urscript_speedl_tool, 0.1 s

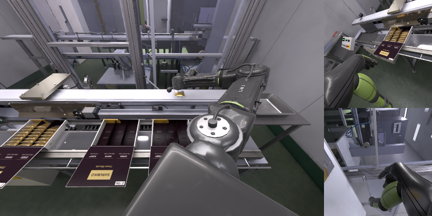R 227 391 645, 78 57 25, -4 -36 93, 33, tips 15 17 125, 14 86 125, 7 43 73, -10 40 69, -20 38 61. L -494 264 -51, 1 100 0, 83 0 -56, 96, tips 15 12 123, 21 -106 124, 4 -106 125, -13 -107 122, -28 -104 102. Base. Head -56 45. Camera 622, 0 71 71, 100 -1 0

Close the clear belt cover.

speedl(in_tool([0.038, -0.042, 0.034, -0.14, 0.14, 0.15]), a=5) # right
rq_move(177) # right
set_thumb([0.000, 0.000, 0.000]) # right
set_index([-0.001, -0.016, -0.001]) # right
set_middle([0.000, 0.000, 0.000]) # right
set_ring([0.000, 0.000, 0.000]) # right
set_little([0.000, 0.000, 0.000]) # right
speedl(in_tool([0.000, 0.000, 0.000, 0.00, 0.00, 0.00]), a=5) # left
rq_move(0) # left
set_thumb([0.000, 0.000, 0.000]) # left
set_index([0.000, 0.000, 0.000]) # left
set_middle([0.000, 0.000, 0.000]) # left
set_ring([0.000, 0.000, 0.000]) # left
set_little([0.000, 0.000, 0.000]) # left
set_base([0.000, 0.000, 0.00])
set_head([0.00, 0.00])
